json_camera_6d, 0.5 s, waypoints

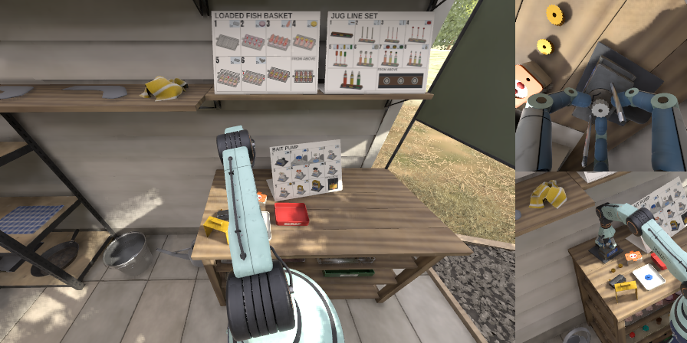R -93 38 1012, -1 79 61, -19 -60 78, 32, tips 0 -24 133, 21 12 132, -21 12 133. Base. Head -90 38. Camera 718, 0 -79 -61
{"arm": {"position": [-0.093, 0.038, 1.012], "rotation": [-0.981, 0.112, -0.157, -0.193, -0.597, 0.779], "gripper": 0.032, "thumb": [0.000, -0.024, 0.133], "index": [0.021, 0.012, 0.132], "middle": [-0.021, 0.012, 0.133]}, "base": [0.000, 0.000, 0.000], "head": [-1.567, 0.655]}

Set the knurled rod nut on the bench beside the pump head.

{"arm": {"position": [-0.093, 0.037, 1.012], "rotation": [-0.985, 0.100, -0.142, -0.173, -0.599, 0.782], "gripper": 0.018, "thumb": [0.000, -0.021, 0.133], "index": [0.013, 0.008, 0.132], "middle": [-0.016, 0.009, 0.133]}, "base": [0.000, 0.000, -0.001], "head": [-1.566, 0.655]}
